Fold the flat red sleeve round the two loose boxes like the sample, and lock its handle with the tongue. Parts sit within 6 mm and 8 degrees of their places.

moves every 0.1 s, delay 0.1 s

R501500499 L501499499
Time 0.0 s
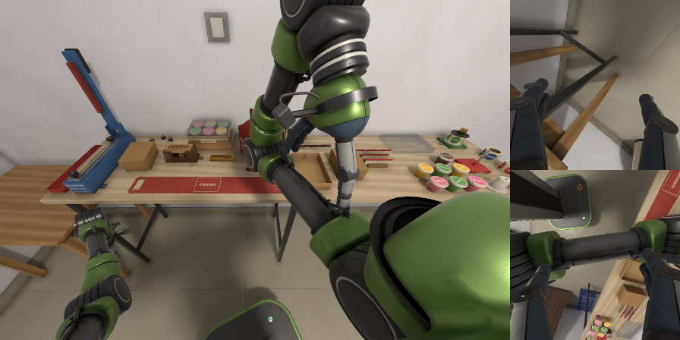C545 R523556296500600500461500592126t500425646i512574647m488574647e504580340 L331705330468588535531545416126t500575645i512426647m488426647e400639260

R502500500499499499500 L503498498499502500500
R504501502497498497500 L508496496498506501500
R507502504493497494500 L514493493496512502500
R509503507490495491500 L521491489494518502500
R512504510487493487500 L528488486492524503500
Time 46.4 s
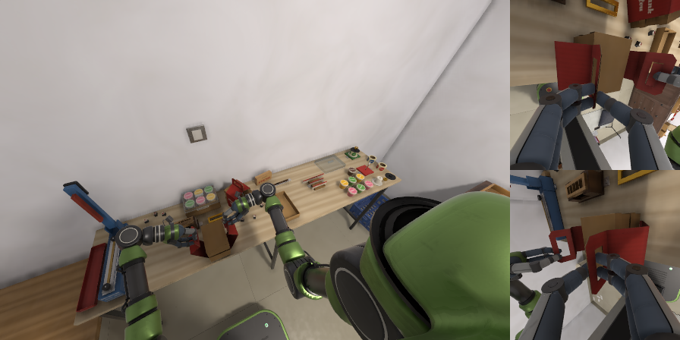C545 R462685342435571473565571527000t500494645i512507647m488507646e535660279 L432687323546587519580450534000t500507642i512493645m488492644e432661230

R485506492 L520512507501500498500
R486505493 L516511506501500498500
R488505493t500516492m500488494 L513511504501500497500
R488504494 L508509503503500495500
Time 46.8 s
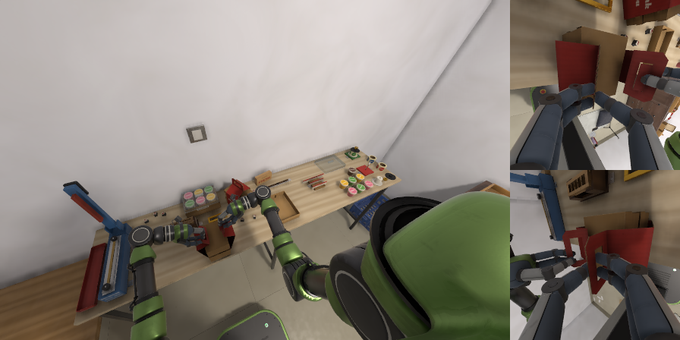C545 R458687340435571473565571527000t500494645i512507647m488507646e534660278 L438691326548585520579448533000t500506642i512493645m488492644e433661230

R490504494501500499500 L505508501504500491500t500492497i500508497m500506498
R490503495 L502507500506500487500t500495498i500506498m500504499
R491503495501500498500 L501506499507500484500t500497499i500504499m500502500
R491503495501500498500 L500505499507500484500t500499499i500502499m500501499
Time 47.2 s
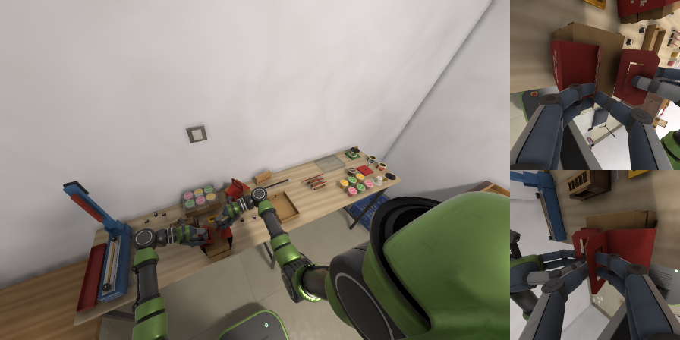C545 R454689339435572473566570528000t500494645i512507647m488507646e534660278 L440694327555580523574440531000t500506642i512493645m488492645e433661230

R492503495501500497500 L499503499507500485500t500500499i500500499m500500499
R492502496502500497500 L498502498506500487500t500501499i500499499m500499499
R493502496502500497500 L497501498505500488500t500499500i500500499m500500499
R493502496502500497500 L496500497504500491500t500501500i500499500m500499500
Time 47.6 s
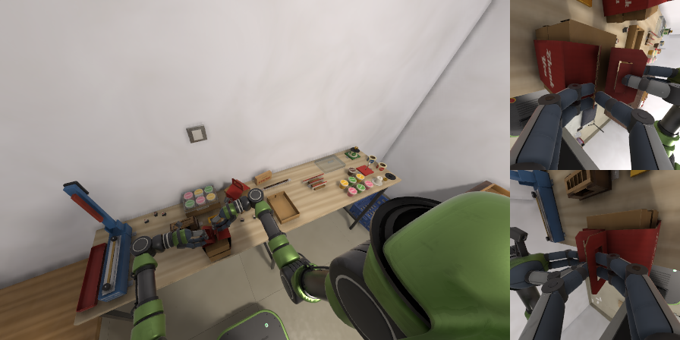C545 R451690338438574474568567528000t500494645i512507647m488507646e533660277 L440695327568567529562426526000t500508642i512491645m488491644e431661230

R493503495501500497500 L496500497503500493500t500505501i500494501m500495501
R491503495501500497500 L497500498503500495500t500514502i500487501m500489501
R491503495501500496500 L498499498502500496500t500511503i500492502m500493502
R490504495502500496500 L499500499501500497500t500515502i500485501m500488501
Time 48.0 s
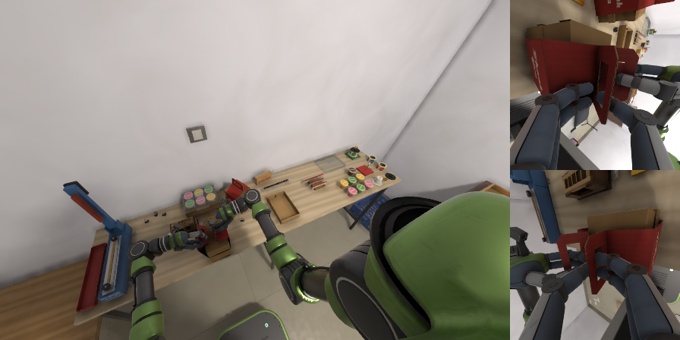C545 R449691336440576475571564529000t500494645i512507647m488507646e532660277 L439695326574559531555419523009t500513643i512487645m488487645e430661231

R490503495502500496500 L500500499t500509501i500486501m500490501
R491503495502500496500 L501502499t500506501i500486501m500492501
R492503495502500496500 L501504499i500490501
R493503496 L502504499
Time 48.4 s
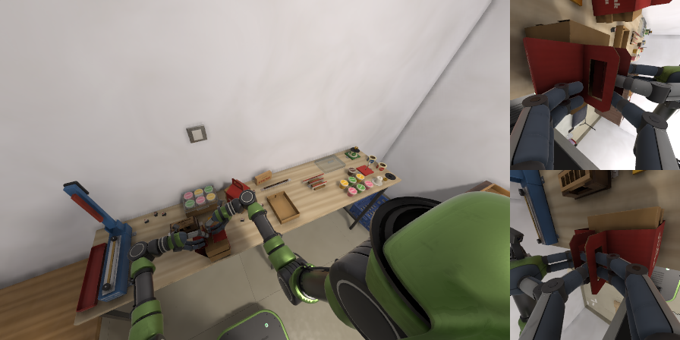C545 R446692335444580477574560531000t500494645i512507647m488507646e531660277 L439695326576557532552418522035t500527645i512473646m488475646e430661231

R495502497501500498500 L502505500
R497501498 L502505500
Li500494501
hold
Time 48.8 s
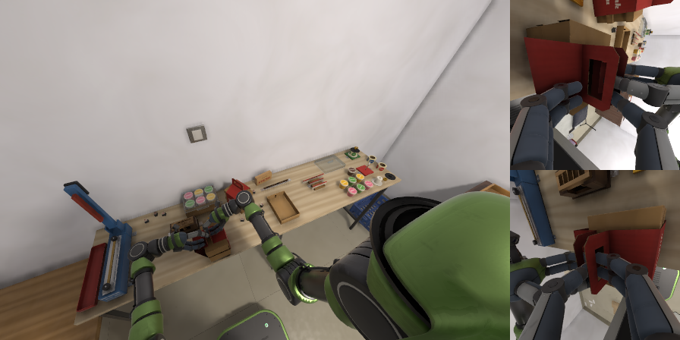C545 R444693335447582478576557531000t500494645i512507647m488508646e530660278 L438696327575558532553418522036t500527646i512474646m488475647e429661232

R499500499 Li500494502
hold
Lm500498500
hold
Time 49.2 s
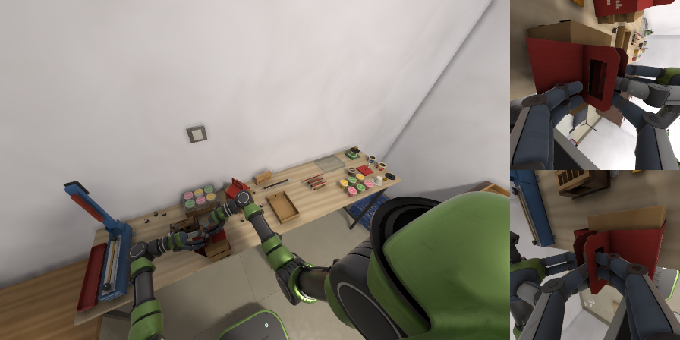C545 R443693335447582479576557531000t500494645i512507647m488508646e530660278 L438696327575558532553419523036t500527646i512474647m488475647e429661232

hold
R498500498499499503500t500508497i500492497m500493498
R497500497497500506500t500499500i500499500m500499500 Lm500497500
R495499497496500509500t500498500i500501500m500501500
R495499497495500510500t500500499 Lt500501500
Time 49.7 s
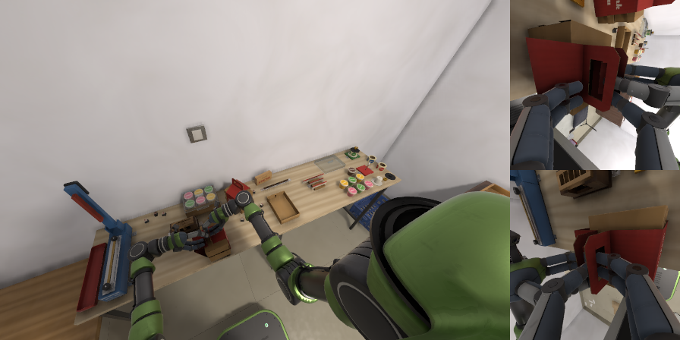C545 R443693334445580477574560531000t500493646i512509647m488509647e530660278 L438696327575558532553419523035t500526645i512474647m488475646e429661232

R496498497495500512500t500499499i500500499m500501499
R497497498495500513500t500499500m500500499 Lt500502500m500496501
R498497498494500515500t500488500i500508499m500509499
R498496499494500515500t500492501i500505499m500506500 Lt500503501
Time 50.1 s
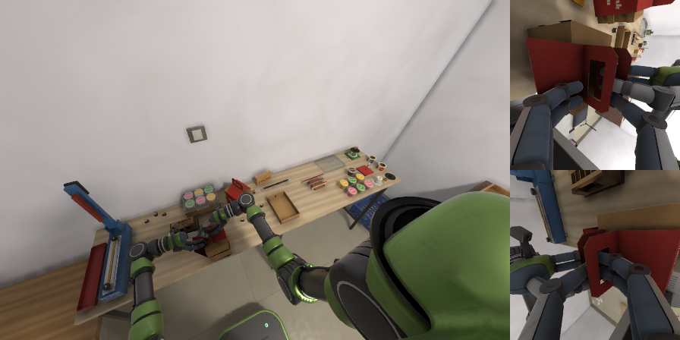C545 R441693334436572474567569528000t500493645i512510647m488511646e530660278 L438696327575558532553418522034t500526645i512474647m488475646e430661232

R498497499494500515500t500486501i500514499m500516500
R497497499494500514500t500495501i500508500m500511501
R497497498494500513500t500490500i500513499m500516500 Lm500496501
R497497498495500512500t500495500m500512500
